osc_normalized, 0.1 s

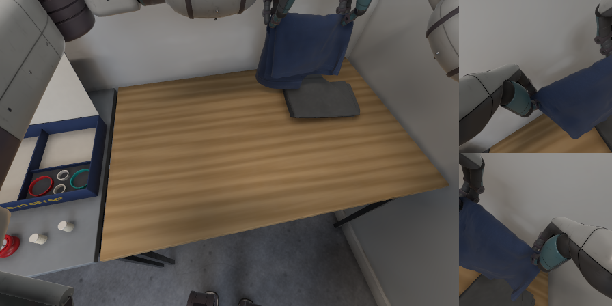R 922 -217 320, 23 9 -97, 90 36 24, 2, tips 23 50 151, 29 73 154, 7 72 153. L 859 -1 324, 25 9 -96, -92 -28 -26, 0, tips 22 -54 151, 28 -74 154, 6 -69 153. Base. Head 10 58. Camera 184 12 646, 52 9 -85, 17 -98 0

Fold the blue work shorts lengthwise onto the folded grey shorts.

[0.099, -0.048, -0.005, 0.004, -0.025, -0.005, 1.00, 0.000, 0.000, 0.000, 0.000, 0.000, 0.000, 0.000, 0.000, 0.000, 0.101, -0.045, 0.000, 0.006, -0.008, -0.012, 1.00, 0.000, 0.000, 0.000, 0.000, 0.000, 0.000, 0.000, 0.000, 0.000, 0.000, 0.000, 0.000, 0.000, 0.000]
